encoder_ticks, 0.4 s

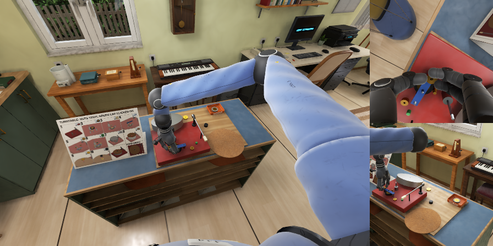R joints 87 18 -107 108 -76 -10 143, 641 21 951, 3 -4 -100, 80 60 0, 7, tips 0 -20 157, 15 3 155, -15 17 162. Torso joints 866. Base. Head -7 46. Camera 137 -13 1683, 69 -8 -72, -12 -99 0
3041,2249,829,3272,1184,1938,3672,7,0,-20,157,15,3,155,-15,17,162,866,0,0,2048,1971,2569

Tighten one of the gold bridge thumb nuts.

3023,2257,849,3267,1168,1925,3885,0,0,-10,153,15,9,159,-15,0,153,867,0,0,2048,1971,2569
